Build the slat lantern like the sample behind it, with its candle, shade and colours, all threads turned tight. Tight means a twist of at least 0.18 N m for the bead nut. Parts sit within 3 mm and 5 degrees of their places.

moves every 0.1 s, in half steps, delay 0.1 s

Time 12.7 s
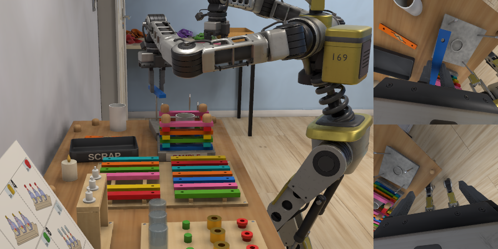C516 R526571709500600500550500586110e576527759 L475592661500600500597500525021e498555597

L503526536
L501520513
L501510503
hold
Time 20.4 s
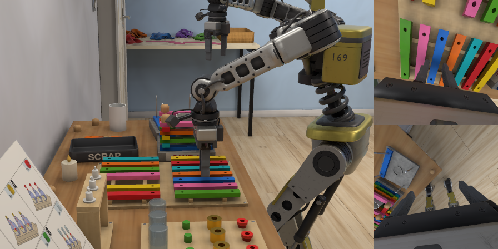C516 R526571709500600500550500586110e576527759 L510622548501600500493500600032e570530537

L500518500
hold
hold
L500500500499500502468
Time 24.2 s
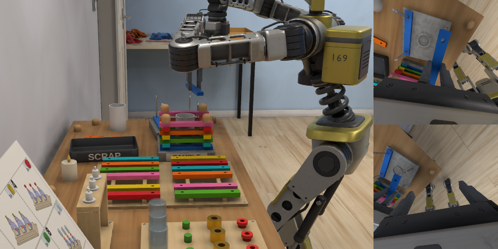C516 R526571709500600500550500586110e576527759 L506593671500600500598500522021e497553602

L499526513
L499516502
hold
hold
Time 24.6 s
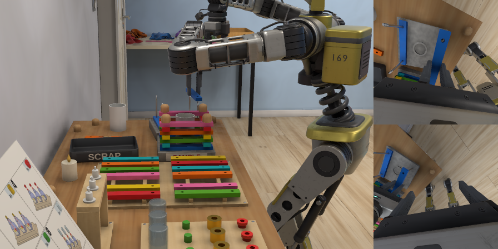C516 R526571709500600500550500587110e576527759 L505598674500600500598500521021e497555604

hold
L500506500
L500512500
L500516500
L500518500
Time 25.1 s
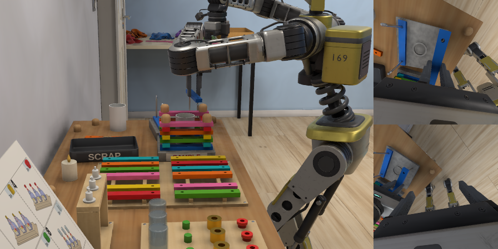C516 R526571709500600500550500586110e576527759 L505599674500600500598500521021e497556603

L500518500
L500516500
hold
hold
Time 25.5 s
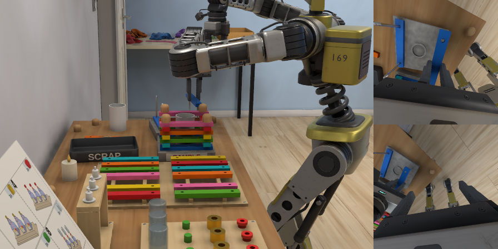C516 R526571709500600500550500586110e576527759 L505603674500600500598500521021e498558603

hold
L500518500
L500540500
L500558500
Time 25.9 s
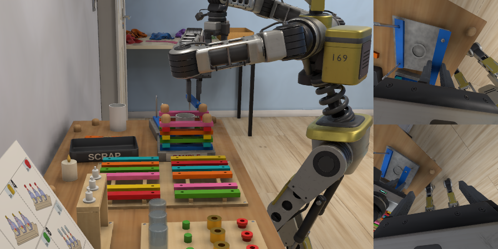C516 R526571709500600500550500586110e576527759 L505606674500600500598500521021e498560603

L500564500
L500558500500500500500
L500546500
L500532500
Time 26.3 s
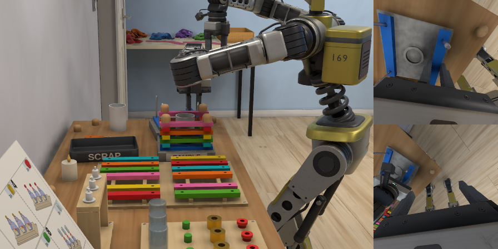C516 R526571709500600500550500586110e576527759 L505619674500600500598500521021e500565602

L500520500
L500510500
hold
hold
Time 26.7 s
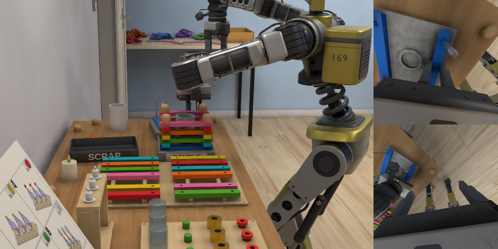C516 R526571709500600500550500586110e576527759 L505622674500600500598500521021e500566602

L500502500500500500511
hold
hold
hold
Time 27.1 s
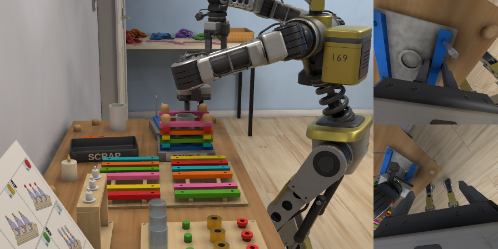C516 R526571709500600500550500586110e576527759 L505623674500600500598500521032e500566602

L500488500
L500466500
L499444497500510500500
L497428492500524500500e491460494
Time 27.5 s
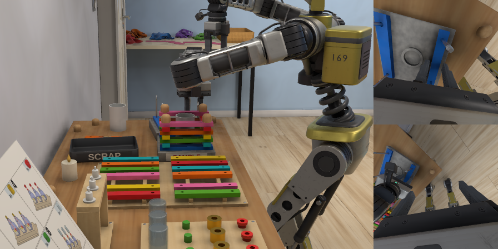C516 R526571709500600500550500586110e576527759 L505616674500600500598500518032e499564602

L490420481500532500500
L484420470500534500500
L478430459500536500500
L474440447500536500500
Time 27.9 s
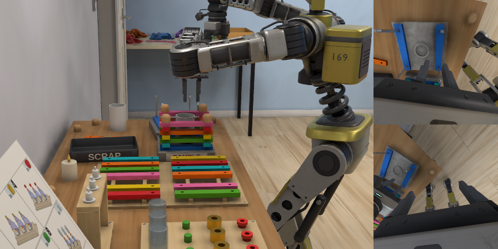C516 R526571709500600500550500586110e576527759 L502599668500600500600500493032e498555596

L469450436498536499500
L465460430498536499500
L462472427500536500500
L461480424500538500500
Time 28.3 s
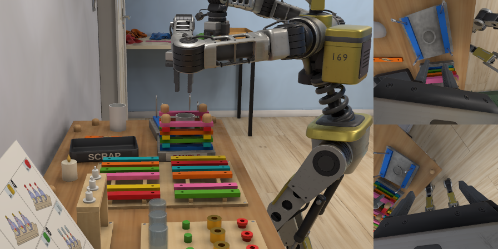C516 R526571709500600500550500586110e576527759 L495590653500600500594500466032e502550583

L460488422500538500500
L460494422500536500500
L462500422500536500500
L462504422498536499500
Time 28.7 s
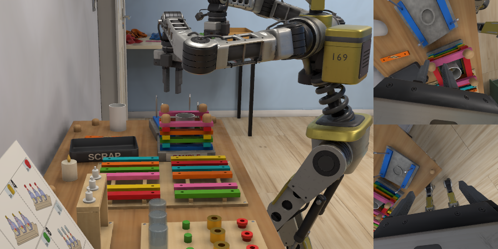C516 R526571709500600500550500586110e576527759 L487588638500600501583500445032e507549572

L460510422497536501500
L460514422499536502500
L462518422500536500500
L462520422500538500500
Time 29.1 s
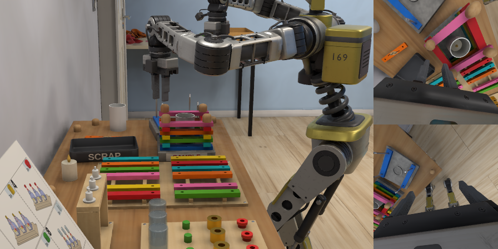C516 R526571709500600500550500586110e576527759 L477591619500600500563500422032e516547559

L461524424500538500500
L462528427499536502500
L464534428499536502500
L465538430500538500500
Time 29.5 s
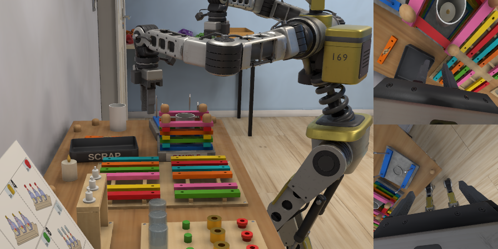C516 R526571709500600500550500586110e576527759 L470596605500600500542500409032e521547555

L466544433500538500500
L468552435499536502500
L473556444499532502500
L478560457500524500500
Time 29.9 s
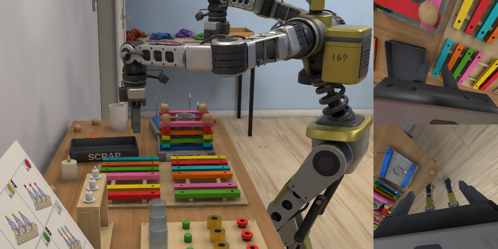C516 R526571709500600500550500586110e576527759 L462608589500600500514500401032e524547552

L485554473500516500500
L493538486
L500522496
L500508500
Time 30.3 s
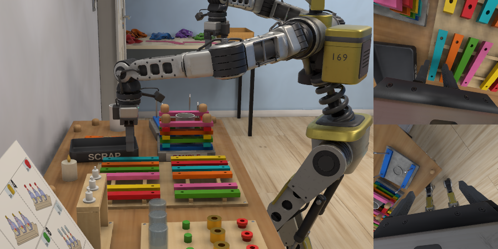C516 R526571709500600500550500586110e576527759 L460617585500600500506500400032e523549553

hold
hold
hold
L502516501
L502532501
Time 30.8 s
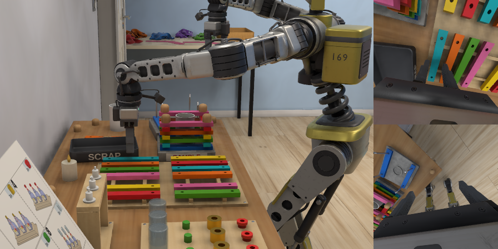C516 R526571709500600500550500586110e576527759 L460617585500600500507500400032e523549553

L503538499498500499500
L500532500
L500520500
hold
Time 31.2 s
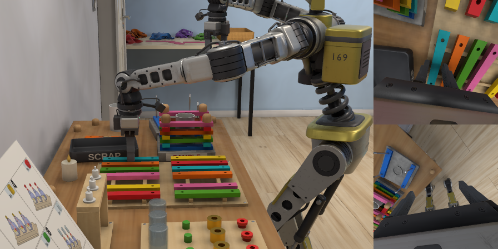C516 R526571709500600500550500586110e576527759 L460625585500600499507499400032e522551554

hold
L500500500500500500468
hold
hold
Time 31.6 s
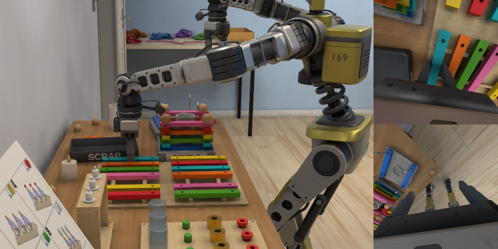C516 R526571709500600500550500586110e576527759 L460625585500600499507499400021e522551554

hold
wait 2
L500476500
L500448500
L502418505500498500500
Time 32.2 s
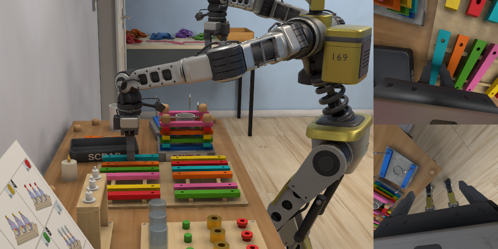C516 R526571709500600500550500586110e576527759 L460622585500600499507499400021e522550553

L506402511500496500500
L512398524500496500500
L519402540500496500500
L525414557500496500500
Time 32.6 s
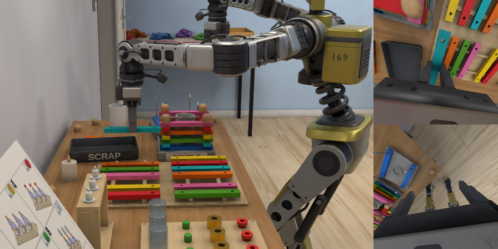C516 R526571709500600500550500586110e576527759 L462601589500600500509500400021e524547552

Re502500501 L530426570501496498500e481492514
L537440581501494498500
L540450589
L545466593500496500500
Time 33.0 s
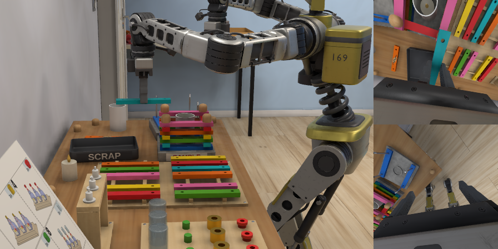C516 R526571709500600500550500586110e577527759 L470585605500600500513500401021e521545555

L545478598501494498500
L544488599
L544498599500496500500
L545508598502494501500e462504552
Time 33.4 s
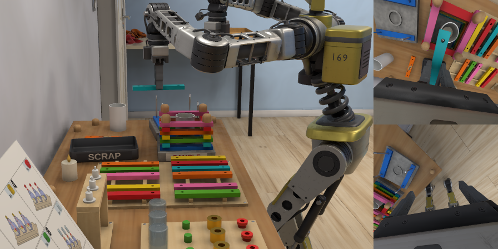C516 R526571709500600500550500586110e576527759 L481581629500600499516499401021e510546566

L545516598e463502556
L544528595501496498500
L542538590501496498500
L533548573500496500500
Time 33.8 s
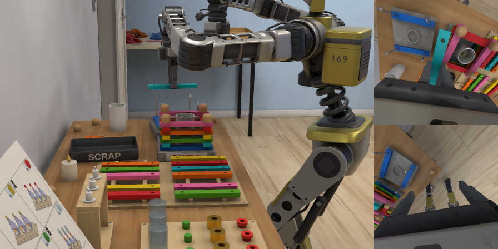C516 R526571709500600500550500586110e577527759 L490587649500600500520500402021e502548580

L524554553
L512550529502498501500
L504536510
L502518501
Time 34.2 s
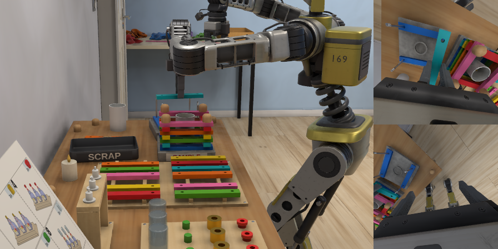C516 R526571709500600500550500587110e577527759 L494596657500600500521500402021e501552586

L501506498
hold
hold
L500506500
L500514500498500499500
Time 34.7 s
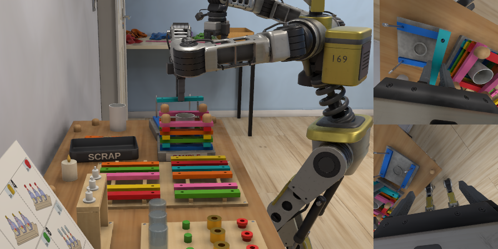C516 R526571709500600500550500587110e577527759 L494598656500600500521500402021e501553585

L500516500
L500516500
L500518500
L500516500
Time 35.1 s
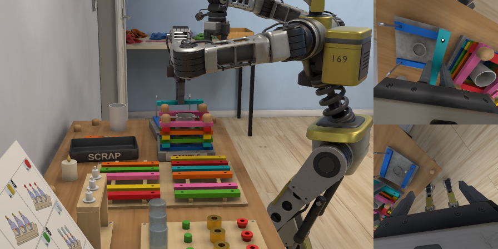C516 R526571709500600500550500586110e577527759 L494601656500600499521499402021e501554586

L500508500
hold
hold
L500524500
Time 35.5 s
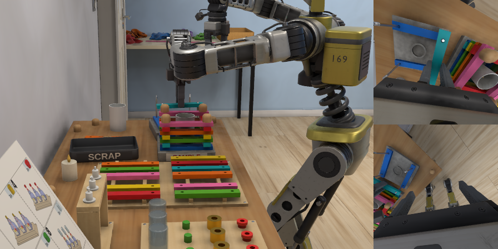C516 R526571709500600500550500586110e577527759 L494603656500600499521499402021e501555585

L500550500
L500564500503500499500
L500562500
L500548500
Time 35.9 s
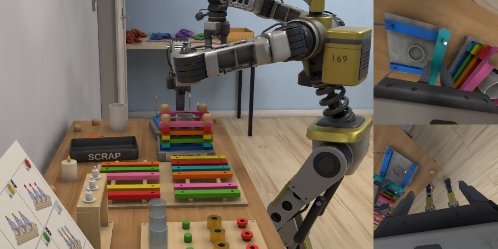C516 R526571709500600500550500586110e577527759 L494614656501600500521500402021e502560585

L500530500
L500514500
hold
hold
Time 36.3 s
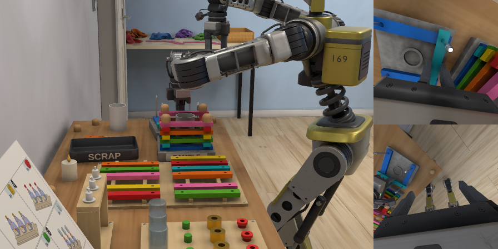C516 R526571709500600500550500586110e577527759 L494619656501600500521500402021e503562585

L500502500500500500511
hold
L500502500
hold
